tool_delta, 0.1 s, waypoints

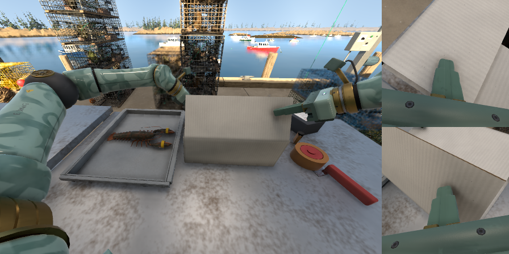R 282 211 351, -56 60 57, 71 0 70, 0. L 25 284 536, 67 70 24, 33 1 -94, 0. Base. Head 31 38. Camera 1204, 0 61 79, 100 0 0

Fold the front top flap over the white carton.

R483531550499500500500 L497499504500499500501 B500500501 E499500
